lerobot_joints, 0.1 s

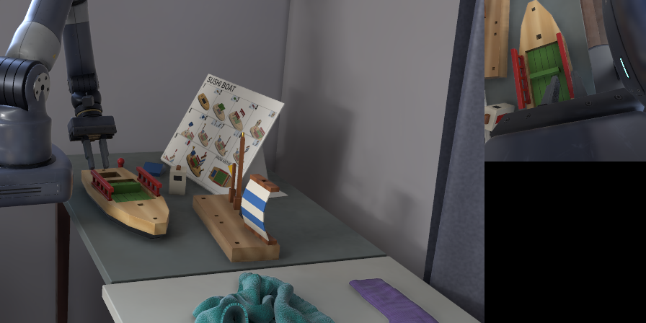R joints -48 44 119 -34 51 -16, 270 88 110, 3 -61 -79, -100 -5 0, 26. Torso joints 577. Base. Camera -253 -1737 689, 43 86 -28, 90 -43 8
{"j1.pos": -47.7, "j2.pos": 43.6, "j3.pos": 118.9, "j4.pos": -33.8, "j5.pos": 51.4, "j6.pos": -15.7, "grip.pos": 24, "t1.pos": 577.3, "forward.pos": 0.0, "left.pos": 0.0, "turn_left.pos": 0.0}

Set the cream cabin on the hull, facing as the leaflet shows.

{"j1.pos": -47.4, "j2.pos": 41.6, "j3.pos": 117.4, "j4.pos": -35.4, "j5.pos": 52.8, "j6.pos": -20.2, "grip.pos": 24, "t1.pos": 577.3, "forward.pos": 0.0, "left.pos": 0.1, "turn_left.pos": 0.0}
